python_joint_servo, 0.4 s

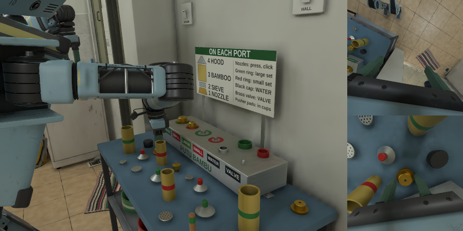R joints 107 26 -104 95 -99 74 -80, 492 -105 29, 0 -1 -100, 49 87 -1, 49. L joints 141 66 -85 124 -64 107 -117, 362 300 347, 0 1 -100, 0 100 1, 110. Torso joints 424. Base. Camera -90 -898 463, 61 73 -30, 75 -66 -7
right.servo_j([1.872, 0.450, -1.813, 1.653, -1.726, 1.294, -1.394])
right.gripper.move(0.049)
left.servo_j([2.458, 1.149, -1.481, 2.164, -1.125, 1.876, -2.049])
left.gripper.move(0.110)
torso.move(0.424)
base.move(0.000, 0.000, 0.000)

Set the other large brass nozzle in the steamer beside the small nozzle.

right.servo_j([1.853, 0.443, -1.821, 1.636, -1.742, 1.277, -1.397])
right.gripper.move(0.009)
